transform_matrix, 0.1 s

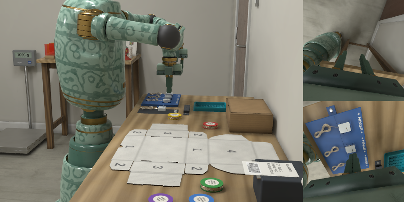R 363 0 878, 0 0 -100, 100 0 0, 0. L 375 295 917, -1 -1 -100, 100 -1 -1, 40. Base. Camera 517 -1730 1252, -13 96 -24, 99 13 0
right matrix: -0.004 1.000 -0.001 0.363 1.000 0.004 -0.004 0.000 -0.004 -0.001 -1.000 0.878; gripper: 0.000
left matrix: 0.012 1.000 -0.005 0.375 1.000 -0.013 -0.014 0.295 -0.014 -0.005 -1.000 0.917; gripper: 0.040
base: 0.000 0.000 0.000

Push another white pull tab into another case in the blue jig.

right matrix: -0.004 1.000 -0.001 0.361 1.000 0.004 0.001 0.003 0.001 -0.001 -1.000 0.875
